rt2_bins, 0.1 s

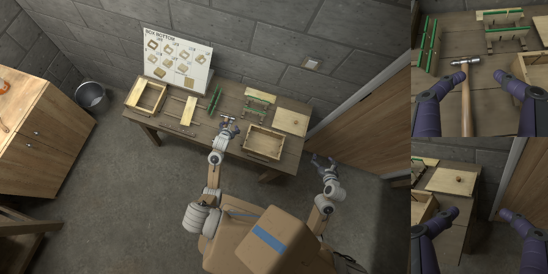R 515 -213 206, 81 12 -57, 14 -99 0, 59, tips 0 -38 146, 0 38 147. L 543 288 159, 73 -4 -68, -6 -100 0, 40, tips 0 29 146, 0 -28 146. Base. Camera 52 248 1385, 29 12 -95, 34 -94 -1

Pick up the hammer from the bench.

0 128 128 128 128 128 128 136 128 128 128 128 128 128 132 139 118 128 133 132 175 128 128 128 128 128 128 128 128 128
